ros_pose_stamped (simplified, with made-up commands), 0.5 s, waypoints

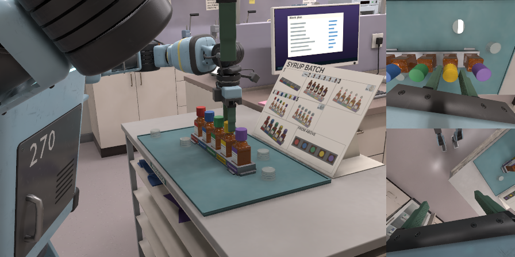R 425 -75 400, 0 0 -100, 0 100 0, 110. L 426 407 125, 1 0 -100, 24 -97 1, 41. Base. Camera 425 -631 457, -10 95 -31, 100 9 -5
right_pose: {position: {x: 0.4254, y: -0.0747, z: 0.4004}, orientation: {x: 0.000, y: -1.000, z: 0.000, w: 0.000}}
right_gripper: {position: 0.1100}
left_pose: {position: {x: 0.4262, y: 0.4071, z: 0.1255}, orientation: {x: 0.993, y: 0.120, z: 0.002, w: 0.003}}
left_gripper: {position: 0.0406}
base: {forward: 0.0000, left: 0.0000, turn_left: 0.000}

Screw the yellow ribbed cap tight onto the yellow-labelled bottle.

right_pose: {position: {x: 0.4254, y: -0.0748, z: 0.4005}, orientation: {x: 0.000, y: -1.000, z: 0.000, w: 0.000}}
left_pose: {position: {x: 0.4261, y: 0.4069, z: 0.1249}, orientation: {x: 0.993, y: 0.118, z: 0.002, w: 0.002}}
left_gripper: {position: 0.0168}
